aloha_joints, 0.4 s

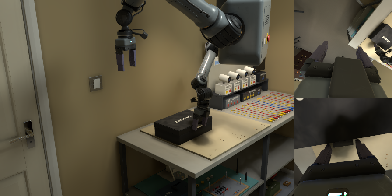R joints 55 42 -117 111 -45 -50 -12, 268 -208 93, 16 -6 -98, -37 -93 0, 76. L joints -38 136 45 113 -72 30 149, 448 291 545, 0 0 -100, 0 -100 0, 94. Torso joints 748. Base. Camera -228 1445 803, 43 -85 -29, -90 -44 -4
[-0.664, 2.370, 0.788, 1.974, -1.262, 0.526, 2.604, 1.00, 0.961, 0.741, -2.034, 1.932, -0.778, -0.875, -0.202, 0.81, 0.748, 0.000, 0.000, 0.000]

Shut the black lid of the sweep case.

[-0.665, 2.370, 0.788, 1.974, -1.261, 0.525, 2.605, 1.00, 0.972, 0.755, -2.015, 1.972, -0.833, -0.879, -0.161, 0.81, 0.748, 0.000, 0.000, 0.000]
